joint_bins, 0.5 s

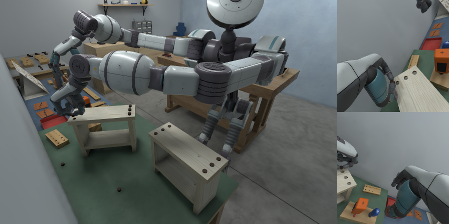R joints 132 81 -85 104 68 -79 39, 707 -568 357, 4 -8 -100, 95 -30 6, 70, tips 21 13 153, 30 103 155, 6 103 155. L joints 121 -6 -86 60 75 -60 27, 832 -353 236, 0 0 -100, -74 67 0, 2, tips 24 -41 133, 27 -71 136, 9 -55 81. Torso joints 423. Base. Camera 1047 360 646, -65 -54 -53, -64 77 0

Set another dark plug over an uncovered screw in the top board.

128 128 128 128 128 128 128 150 128 128 128 128 128 128 128 128 128 124 126 126 128 124 130 131 0 128 128 128 128 128 128 128 128 128 128 128 128 128
